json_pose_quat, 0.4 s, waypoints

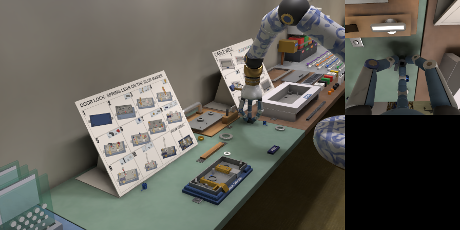R 502 -149 842, 1 0 -100, -66 -75 0, 17, tips 0 -18 146, 14 8 146, -14 8 146. Base. Camera 143 1299 1426, 42 -83 -36, -90 -44 -2
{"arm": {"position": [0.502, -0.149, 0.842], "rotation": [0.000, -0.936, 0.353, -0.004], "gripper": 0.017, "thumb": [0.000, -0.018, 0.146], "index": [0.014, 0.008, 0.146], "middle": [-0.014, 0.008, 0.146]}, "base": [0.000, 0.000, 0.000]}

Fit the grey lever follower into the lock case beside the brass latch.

{"arm": {"position": [0.502, -0.144, 0.856], "rotation": [0.000, -0.944, 0.329, -0.004], "gripper": 0.002, "thumb": [0.000, -0.010, 0.143], "index": [0.004, 0.002, 0.141], "middle": [-0.004, 0.002, 0.141]}}
